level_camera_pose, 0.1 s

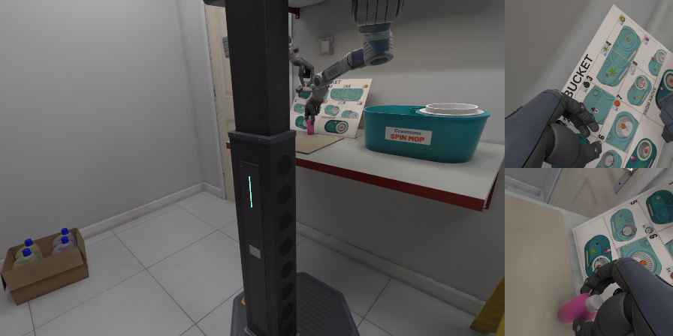R 281 268 1349, 0 100 0, -13 0 99, 31, tips 15 21 124, 24 67 125, 6 67 126, -10 40 66, -22 39 59. L 283 91 1485, 0 100 1, -98 0 -17, 12, tips 15 -33 124, 23 -60 126, 6 -60 125, -10 -40 66, -22 -39 60. Base. Camera 1203, -2 35 94, 100 6 0
R570567587500600500487500599031t500500500i500500500m500500500r500500500l500500500 L571523621500600501402500483012t500500500i500500500m500500500r500500500l500500500 B500500500

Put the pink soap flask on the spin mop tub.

R570567587500600500487500599015t501513498i499495499m500496498r500500498l501501498 L571523621500600501402500483013m500499501
